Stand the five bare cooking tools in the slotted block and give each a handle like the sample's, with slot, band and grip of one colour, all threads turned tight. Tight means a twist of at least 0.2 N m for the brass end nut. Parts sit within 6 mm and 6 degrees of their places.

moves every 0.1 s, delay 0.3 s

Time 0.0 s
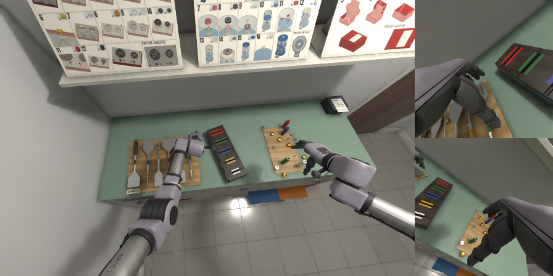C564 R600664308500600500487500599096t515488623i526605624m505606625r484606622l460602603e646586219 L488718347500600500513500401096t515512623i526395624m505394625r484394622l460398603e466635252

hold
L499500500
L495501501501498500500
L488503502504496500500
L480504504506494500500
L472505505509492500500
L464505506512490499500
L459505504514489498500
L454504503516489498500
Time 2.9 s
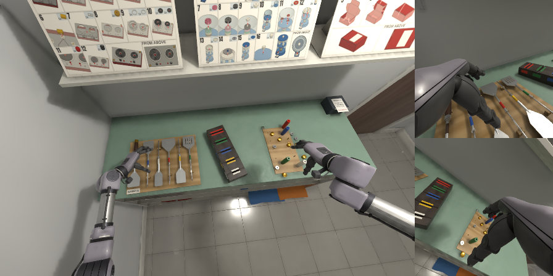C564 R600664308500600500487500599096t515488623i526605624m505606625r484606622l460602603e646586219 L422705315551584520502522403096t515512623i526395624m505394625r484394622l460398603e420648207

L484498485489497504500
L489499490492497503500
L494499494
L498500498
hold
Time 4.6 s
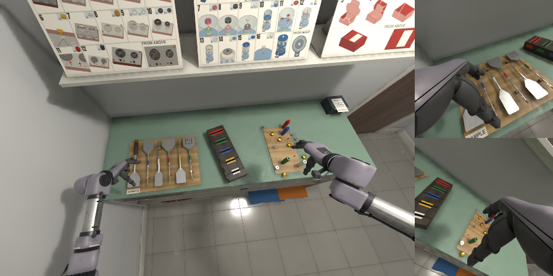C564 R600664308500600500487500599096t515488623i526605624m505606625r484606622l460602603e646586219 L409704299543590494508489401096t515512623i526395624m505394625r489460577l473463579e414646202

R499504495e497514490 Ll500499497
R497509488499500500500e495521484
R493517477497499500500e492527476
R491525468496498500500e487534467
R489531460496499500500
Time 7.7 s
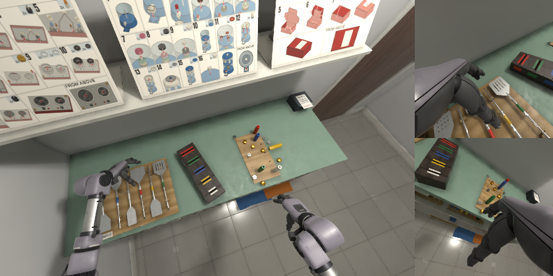C564 R582697252501598479489520597096t515488623i526605624m505606625r484606622l460602603e600624160 L409706306543590491502489401096t515512623i526395624m505394625r489460566l473462560e407647202

B552467449
B546471455
B540475461
B533480468
B525485476
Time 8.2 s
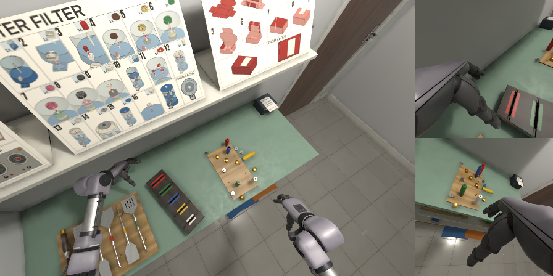C564 R586693255501598480488520597096t515488623i526605624m505606625r484606622l460602603e605620163 L412702306543590492504489401096t515512623i526395624m505394625r489460566l473462560e412644204

B515491485
hold
hold
hold
hold
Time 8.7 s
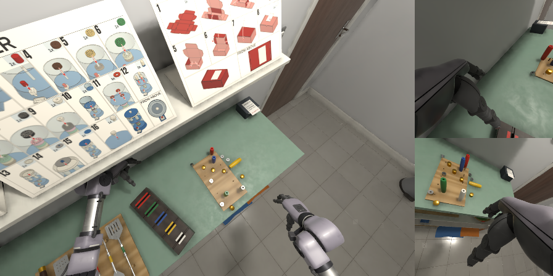C564 R579693252501598479487521597096t515488623i526605624m505606625r484606622l460602603e599620161 L405702302543590492504489401096t515512623i526395624m505394625r489460566l473462560e406644204

hold
hold
L498501492500496501500t500498501i500501501m500502500
L494504481499491503500t500495501i500505501m500505500
L489508464497483506500t500492501i499508501m500509500
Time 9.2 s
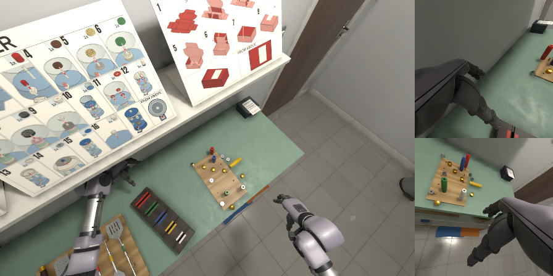C564 R579693252501598479487521597096t515488623i526605624m505606625r484606622l460602603e599620161 L404702301543590492504489401096t515512623i526395624m505394625r489460566l473462560e406643204

L485511451497475509500t500490501i499509500m500510500
L483512443497472510500t500490500i499506499m500511500
L482512440497470510500t500489500m500511500
L482511440496470510500t500489500i500504499m500511500
L483513439496469511500t500489500i499507499m500511500
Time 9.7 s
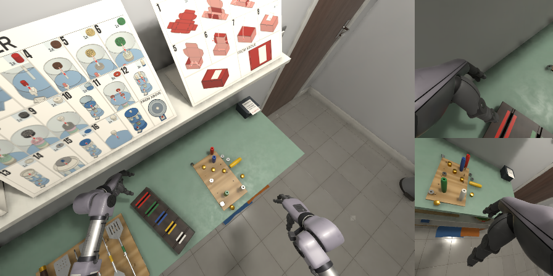C564 R579693252501598479487521597096t515488623i526605624m505606625r484606622l460602603e599620161 L399706285535594500534488407083t515503624i525406627m505404625r489460566l473462560e407643187

L482513439496469511500t500489500i499509500m500511500
L482514439496469511500t500489500i499510500m500511500
L481513440496469511500t500490500i499511500m500512500
L481514439496468511500t500491500i499511500m500510500
L481514440496469511500t500492500i499511500m500505500
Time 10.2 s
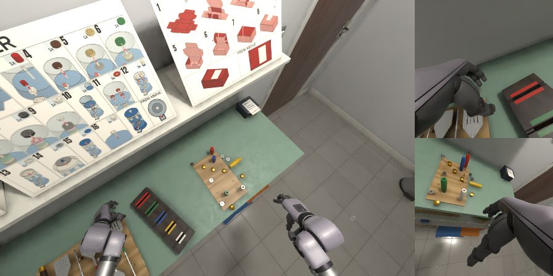C564 R579693251501598479487521597096t515488623i526605624m505606625r484606622l460602603e599620161 L388712254514599508579493439053t515486624i524416625m505421625r489460566l473462560e414637160

L481514440496469512500t500498500i500505500m500503500
L481514439495468512500t500497500i500505500
L481513441495468511500t500494498i500504499m500505499r500499499l500500499
L481513441495469511500t500499500i500502500m500501500r500499500l500500499
L481514440495469511500t500496499i500502499m500502499
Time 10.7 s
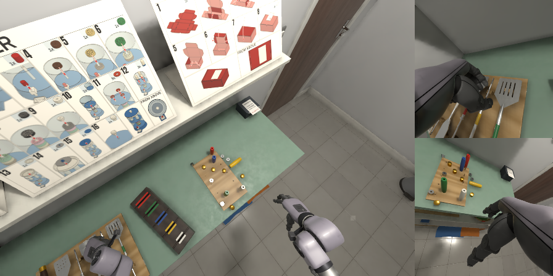C564 R579693251501598479487521597096t515488623i526605624m505606625r484606622l460602603e599620161 L377719223491600503599509491030t515475625i523430626m505432625r489460566l473462560e421633150

L482513443496470511500t500502501i500500501m500498501l500500501
L482512447496471510500l500500501
L486509460496478507500
L491506475497486505500m500499500
L496503488498493503500
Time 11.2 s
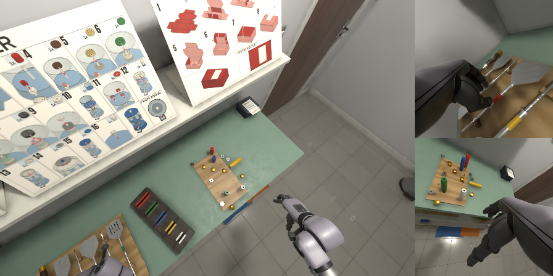C564 R579693252501598479487521597096t515488623i526605624m505606625r484606622l460602603e599620161 L366725192475596487586528542024t515472624i522433625m505434625r489459566l473462559e423633150

L499501496
hold
hold
hold
hold
hold
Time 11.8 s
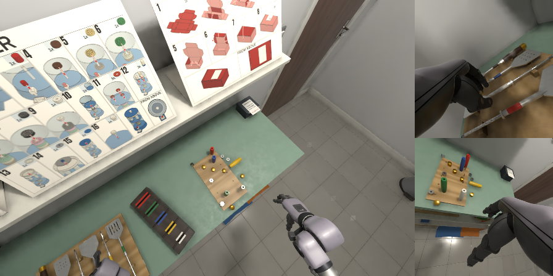C564 R579693252502598479487521597096t515488623i526605624m505606625r484606622l460602603e599620161 L362727182472594480576535556026t515474625i522433626m505432626r489459566l473462560e421635153

L497504497t500498499i500503499m500501499
L493508495t500493499i500505499m500503499r500500499l500500499
L490512493t500498500i500502500m500502500r500501500l500500499
L489515492500500499500t500498500i500501500m500501500
L491516493t500493498i500503499m500504499r500500498l500500499
L494514495t500500501i500502500m500501500r500499500l500500501
L497511497t500498500i500504500m500504500r500500501l500500501
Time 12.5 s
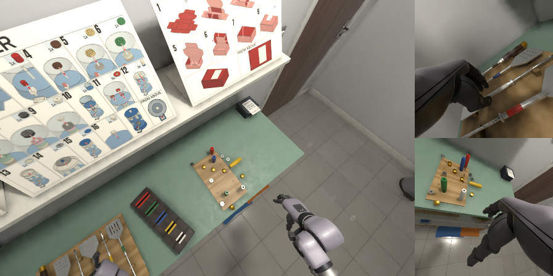C564 R579693252501598479487521597096t515488623i526605624m505606625r484606622l460602603e599620161 L360730180472594480576535556019t515469624i522437625m505434625r489460566l473462559e420636155

L498507499t500500501m500503501r500500501
Lt500496500i500505500m500504500
Li500505500m500504500
Lt500496500i500505500m500505500
Lt500498500i500501500
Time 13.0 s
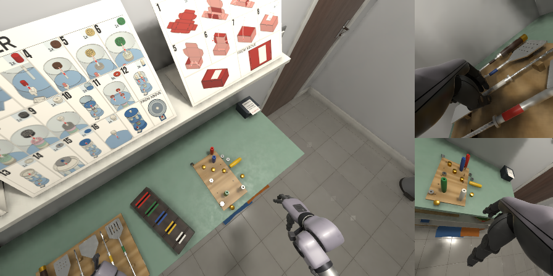C564 R579693252502598479487521597096t515488623i526605624m505606625r484606622l460602603e599620161 L357737178473594479576534556014t515468624i522440625m505438625r489460566l473462560e420638160

Lt500501500m500505500
Lt500496499i500504499m500501499
Lt501489496i499508497m500504497r500500498l500500498
Lt502482494i499510497m500506496r500500497
Lt502482494l500500497
Li499509497m500507497r500500497
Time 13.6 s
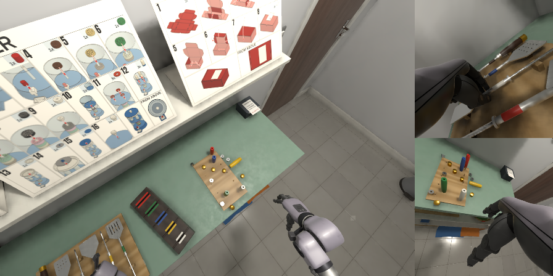C564 R578693252501598479487521597096t515488623i526605624m505606625r484606622l460602603e599620161 L357737178473594479576534555008t515466625i521443626m505443626r489460566l473462560e420638160

L500499499t502484494i499510496r500500497l500500498
L500494499l500500498
L500487500r500500497l500500498
L501478502500501498500
L504470504500502494500r500499497l500499498
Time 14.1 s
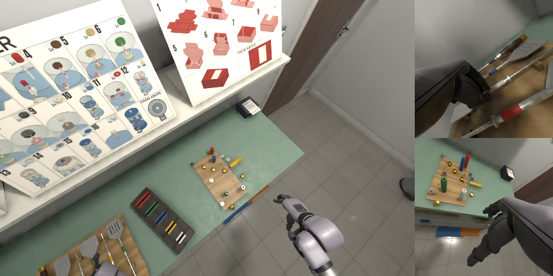C564 R579693252502598479487521597096t515488623i526605624m505606625r484606622l460602603e599620161 L357737178473594480576534556005t515463624i521444626m505443625r489460562l473462556e420638160

L510469511500504486500
L516473518501507478500
L521475523501509473500r500499498l500499498
L523476524501510470500
L524477525501510469500
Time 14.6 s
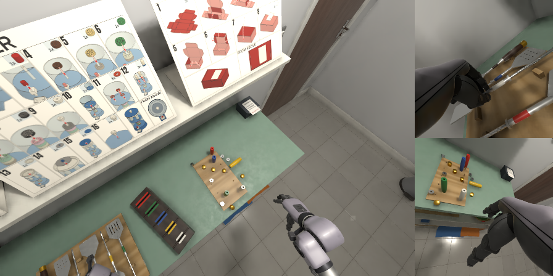C564 R579693251501598479487521597096t515488623i526605624m505606625r484606622l460602603e599620161 L359725180481596480580526553005t515464624i521444626m505444625r488459558l473461553e415630150

L524477526500510469500
L525477526500510468500
L525478526501510468500
L525479525501510468500
L525479526500510468500
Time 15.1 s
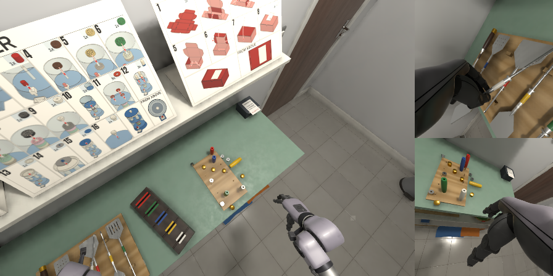C564 R579693251501598479487521597096t515488623i526605624m505606625r484606622l460602603e599620161 L373713192528594481591481538005t515464624i521444626m505444625r488458556l472461552e394612146

L524479527500510469500
L525480527502510469500
L527483525505510471500
L527486522508509473500
L530490519512508475500
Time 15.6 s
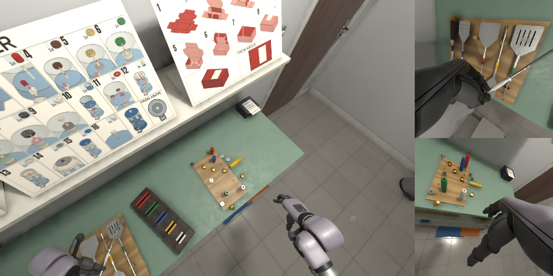C564 R578693252501598479487521597096t515488623i526605624m505606625r484606622l460602603e599620161 L389701205569566471572434522005t515464624i521444626m505444625r488458556l472461552e369593165

L530493516516508479500
L533497513520507481500
L533500511524505483500
L535503509527504484500
L535504508528504485500
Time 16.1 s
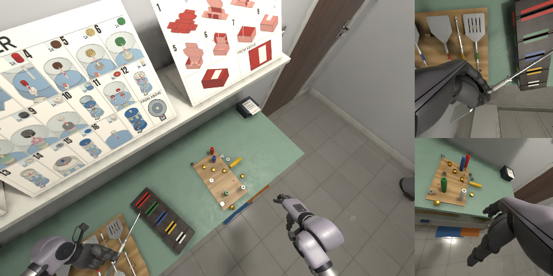C564 R579693252502598479487521597096t515488623i526605624m505606625r484606622l460602603e599620161 L405693215587534465536407499005t515464624i521444626m505444625r488458556l472461552e368596170

L535504508528504485500
L534504508528504485500
L534504508527503485500
L535504508528503485500
L536504508528504485500
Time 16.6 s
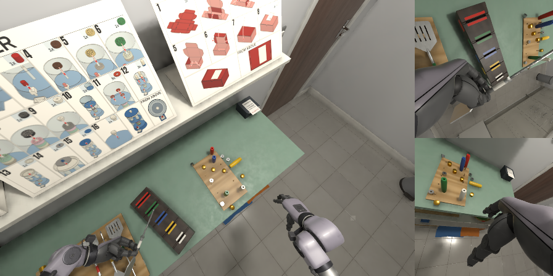C564 R579693252502598479487521597096t515488623i526605624m505606625r484606622l460602603e599620161 L424693220592522469505412453005t515464624i521444626m505444625r488458556l472461552e376605162

L535504508528504486500
L536504508528504485500
L535504508528504485500
L534503508527504486500
L531503507524504487500
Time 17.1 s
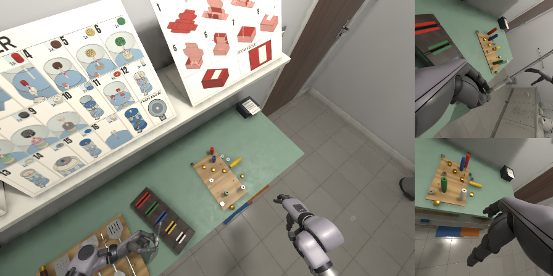C564 R579693252502598479487521597096t515488623i526605624m505606625r484606622l460602603e599620161 L443695224595511471481447417005t515464624i521444626m505444625r488458556l472461552e394622157

L524502505518503490500
L514501504512502494500
L506500502
hold
hold
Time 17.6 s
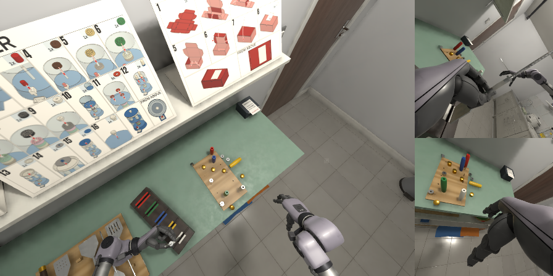C564 R579693252502598479487521597096t515488623i526605624m505606625r484606622l460602603e599620161 L459696227595501467467494406005t515464624i521444626m505444625r488458556l472461552e413638164

L500501499500500500500
hold
L500500500
hold
hold
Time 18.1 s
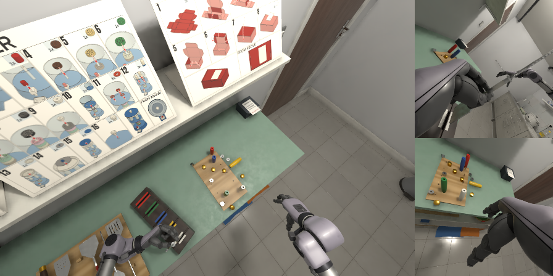C564 R579693252502598479487521597096t515488623i526605624m505606625r484606622l460602603e599620161 L461696227594500466466500406005t515464624i521444626m505444625r488458556l472461552e415640166

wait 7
Lt503484494r500499500l500499499
hold
hold
L500502499
L499504499
L500507500500499499500
L500510501
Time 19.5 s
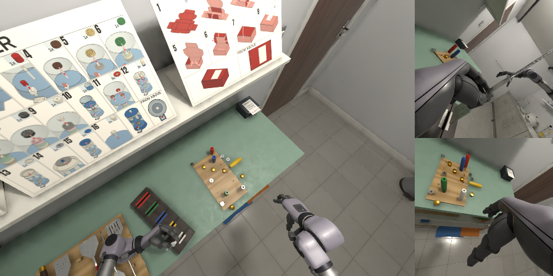C564 R579693252502598479487521597096t515488623i526605624m505606625r484606622l460602603e599620161 L461696227594500466466500406005t515464624i521444626m505444625r488457556l472460551e415640166

L500511500499499500500
L499510500499499500500
L500509500
L501509501
L500510500
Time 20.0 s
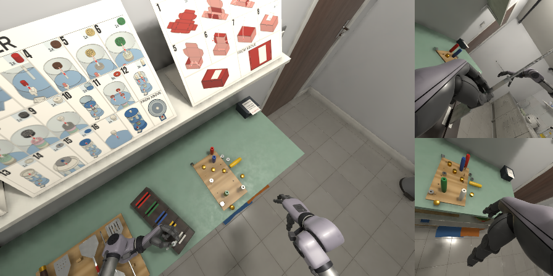C564 R579693252502598479487521597096t515488623i526605624m505606625r484606622l460602603e599620161 L461700227595499468468500405005t515464624i521444626m505444625r488457556l472460551e416641168

L499512500
L499513500
L500512500
L500512500
L501511500
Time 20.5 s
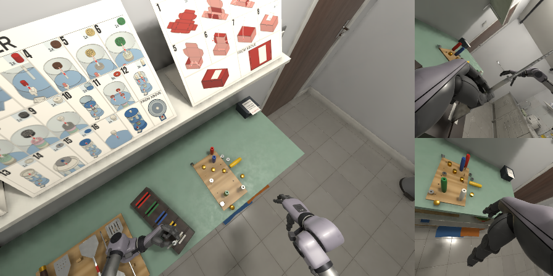C564 R579693252502598479487521597096t515488623i526605624m505606625r484606622l460602603e599620161 L461706227595499468468499405005t515464624i521444626m505444625r488457556l472460551e418644173

L500508500
L500505500
hold
L500501500
hold
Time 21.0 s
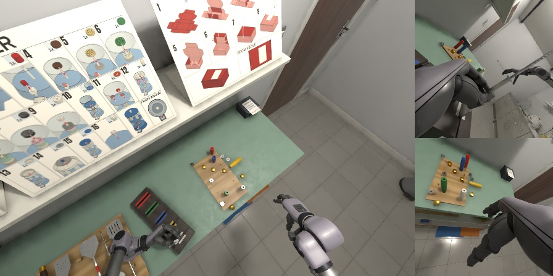C564 R579693252502598479487521597096t515488623i526605624m505606625r484606622l460602603e599620161 L461711227595499468468499405005t515464624i521444626m505444625r488457556l472460551e420646179

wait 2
Lt501492497i500505498m500503498
Lt499500500i500501500m500501500
Lt500501500i500499500m500499500
Li500499500m500499500
Lt501500500i500499500m500499500
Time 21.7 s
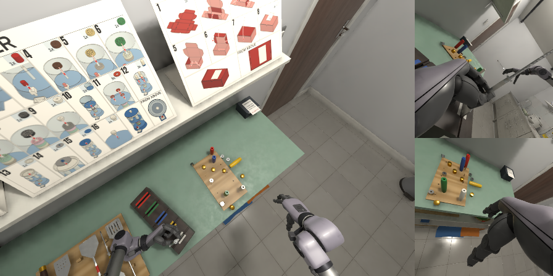C564 R579693252502598479487521597096t515488623i526605624m505606625r484606622l460602603e599620161 L461712227595499468468499405005t515464624i521444626m505444625r488457556l472460551e420646180

Lt500501500i500499500m500498500
Lt500505500i500495500m500495500
Lt500509500i501491500m500492500r500502505l500501504
Lt500507500i501491500m500492500r500501505
Lt500504500r500501505l500501504
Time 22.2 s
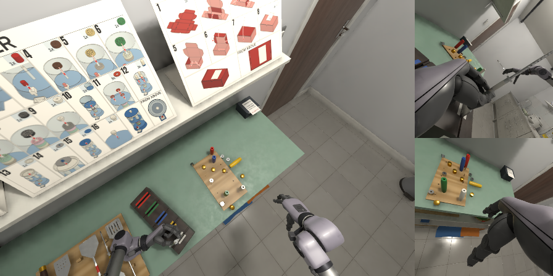C564 R579693252502598479487521597096t515488623i526605624m505606625r484606622l460602603e599620161 L461712227595499468468499405009t515466624i521442626m505442625r488457556l472460551e420646180

Lr500501505l500501504
Lr500501505l500501504
Lr500501504l500501504
hold
Ll500501501
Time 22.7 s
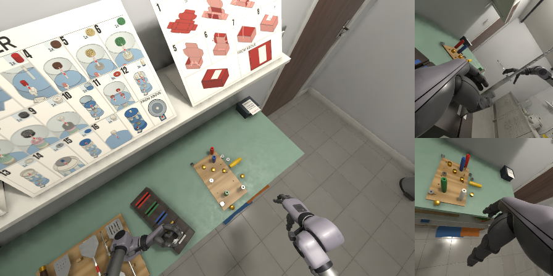C564 R579693252502598479487521597096t515488623i526605624m505606625r484606622l460602603e599620161 L461712227595499468468499405026t515474624i522432626m505433625r488459562l473461555e420646180

hold
hold
Lr500500501
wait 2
L496496501
L490491502
L483489502495500503500
L480490501489500506500
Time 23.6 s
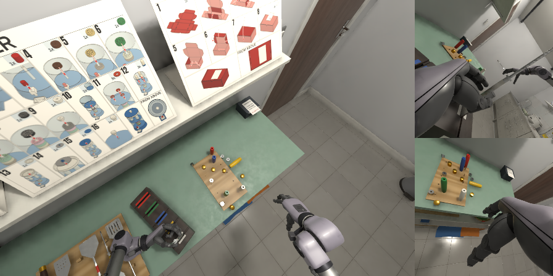C564 R579693252502598479487521597096t515488623i526605624m505606625r484606622l460602603e599620161 L461712227595499468468499405027t515474624i522432626m505433625r489460566l473463559e420646180

L479495496481500510500
L480501493475499513500
L480505492472499515500
L481505492473499515500
L480505493473500515500
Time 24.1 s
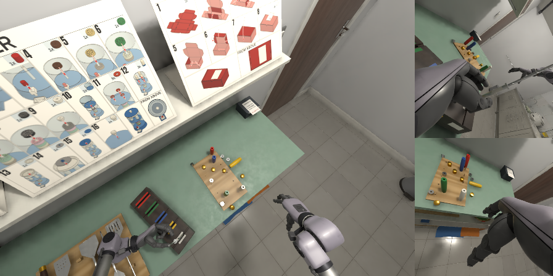C564 R579693252501598479487521597096t515488623i526605624m505606625r484606622l460602603e599620161 L451708227595503468469476408027t515474624i522432626m505433625r489460566l473463559e412641172

L480506492472500515500
L480506492471499516500
L480506492471499516500
L481506492472500515500
L481506493472500515500
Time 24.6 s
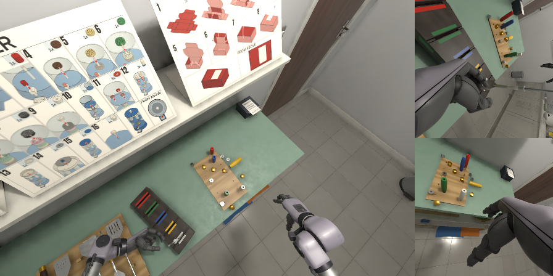C564 R579693252501598479487521597096t515488623i526605624m505606625r484606622l460602603e599620161 L441711223592513464484428433027t515474624i522432626m505433625r489460566l473463559e405634164

L481506493471500516500
L481506493472500515500
L481506492474499516500
L481505491477498518500
L481505491481496520500
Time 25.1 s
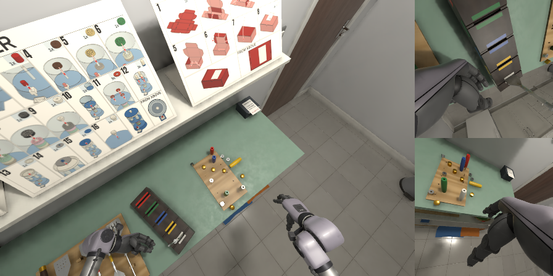C564 R579693252502598479487521597096t515488623i526605624m505606625r484606622l460602603e599620161 L430715219588519457510403477027t515474624i522432626m505433625r489460566l473463559e405635165

L481505491485494522500
L481504491490492524500
L482503490494491526500
L484503489498490527500
L484503489500490529500
